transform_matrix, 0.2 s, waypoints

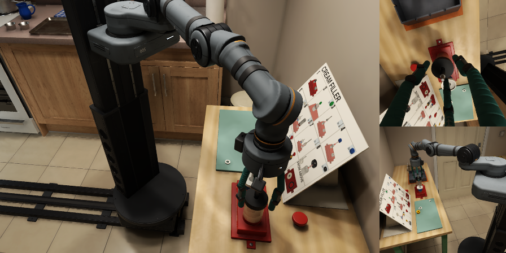R 702 -148 999, 1 0 -100, -45 -89 0, 72. Base. Camera 863 -567 1615, -51 55 -66, 75 66 -2
matrix: 0.894 -0.448 0.005 0.702 -0.448 -0.894 -0.001 -0.148 0.005 -0.001 -1.000 0.999; gripper: 0.072
base: 0.000 0.000 0.000

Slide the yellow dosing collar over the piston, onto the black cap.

matrix: 0.895 -0.446 0.007 0.702 -0.446 -0.895 -0.001 -0.148 0.007 -0.002 -1.000 1.004
